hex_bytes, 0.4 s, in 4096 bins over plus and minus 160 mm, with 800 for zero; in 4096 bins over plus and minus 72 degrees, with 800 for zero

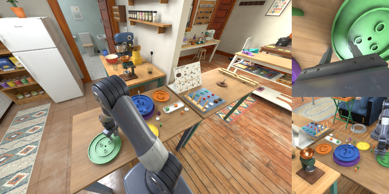R -243 724 360, 1 100 0, -53 0 -85, 57. Base. Head -30 42. Camera 749, 0 67 74, 100 0 0

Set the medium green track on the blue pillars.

7FF7FD8078018047FFAF8800800800800800
